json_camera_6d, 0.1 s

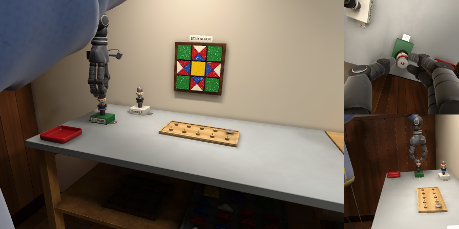R -281 -94 921, -4 95 30, -5 30 -95, 25, tips 0 -25 176, 15 23 178, -15 23 178. Camera 331, 3 -95 -31
{"arm": {"position": [-0.281, -0.094, 0.921], "rotation": [0.998, 0.053, -0.033, -0.047, 0.298, -0.953], "gripper": 0.025, "thumb": [0.000, -0.025, 0.176], "index": [0.015, 0.023, 0.178], "middle": [-0.015, 0.023, 0.178]}}

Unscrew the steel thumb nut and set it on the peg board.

{"arm": {"position": [-0.281, -0.093, 0.922], "rotation": [0.885, 0.179, -0.431, -0.464, 0.250, -0.850], "gripper": 0.025, "thumb": [0.000, -0.025, 0.176], "index": [0.015, 0.023, 0.178], "middle": [-0.015, 0.023, 0.177]}}
